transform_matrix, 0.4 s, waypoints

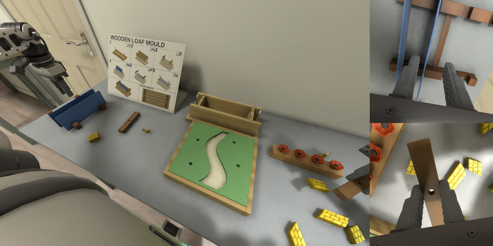R 393 -292 971, 0 0 -100, -69 -73 0, 23. L 326 694 974, 0 0 -100, -2 100 0, 32. Base. Head 26 47. Camera 112 35 1298, 61 30 -73, 44 -90 0
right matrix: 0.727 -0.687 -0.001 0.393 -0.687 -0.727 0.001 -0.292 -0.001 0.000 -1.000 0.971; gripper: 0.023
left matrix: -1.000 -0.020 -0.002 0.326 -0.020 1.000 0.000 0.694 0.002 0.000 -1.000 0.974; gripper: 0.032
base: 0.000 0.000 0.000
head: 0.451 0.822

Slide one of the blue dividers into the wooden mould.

right matrix: 0.727 -0.687 -0.001 0.393 -0.687 -0.727 0.001 -0.292 -0.001 0.000 -1.000 0.972; gripper: 0.000
left matrix: -1.000 -0.019 -0.002 0.324 -0.019 1.000 0.000 0.689 0.002 0.000 -1.000 0.958; gripper: 0.012
